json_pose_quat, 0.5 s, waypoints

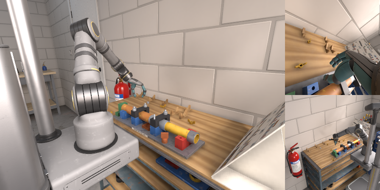R 440 211 149, 4 -2 -100, 63 -78 4, 35, tips 12 16 105, 17 63 105, 4 63 105. Base. Camera -129 -468 411, 63 72 -28, 74 -67 -4
{"arm": {"position": [0.440, 0.211, 0.149], "rotation": [0.015, 0.943, 0.332, 0.017], "gripper": 0.035, "thumb": [0.012, 0.016, 0.105], "index": [0.017, 0.063, 0.105], "middle": [0.004, 0.063, 0.105]}, "base": [0.000, 0.000, 0.000]}

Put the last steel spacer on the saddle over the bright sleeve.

{"arm": {"position": [0.544, 0.296, 0.148], "rotation": [0.030, 0.787, 0.615, 0.035], "thumb": [0.012, 0.015, 0.105]}}
